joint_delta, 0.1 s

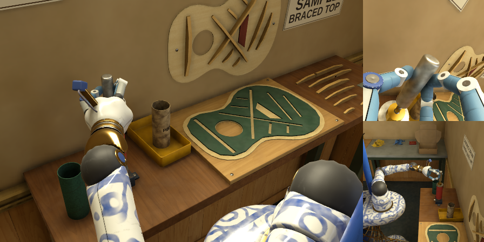R joints -109 103 -102 128 58 23 124, 512 145 292, 87 -50 -3, -50 -87 0, 16, tips 0 -24 147, 7 10 142, -7 10 141. Torso joints 577. Base. Camera -116 426 706, 64 -49 -59, -59 -81 2

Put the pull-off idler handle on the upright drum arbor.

R497511513502507498510486t500521490i491488493m509488493 B500500500
